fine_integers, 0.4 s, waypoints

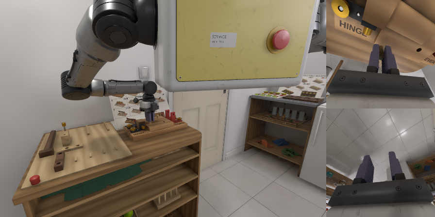R 390 -381 277, 1 0 -100, 100 -6 1, 35. L 425 147 102, 0 0 -100, 58 -81 0, 11. Base. Camera -349 197 367, 95 -15 -26, -16 -99 -2
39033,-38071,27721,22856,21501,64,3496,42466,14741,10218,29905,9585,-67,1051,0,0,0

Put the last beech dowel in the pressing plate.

39025,-38078,27733,22860,21504,79,3496,47302,7050,9561,29868,9578,-8,40,3,-16,1
